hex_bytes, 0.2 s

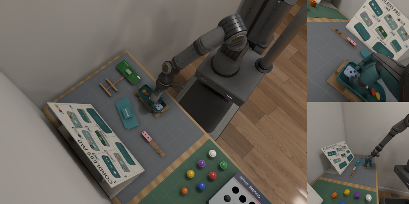R 54 1240 492, 10 99 -10, -75 1 -66, 13, tips 13 21 104, 13 58 105, 5 36 58. Base. Camera 1275, 3 93 38, 100 -3 0

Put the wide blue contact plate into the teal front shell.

80D7FB7BA800800800BC780080080080080080080B8147F0800800800
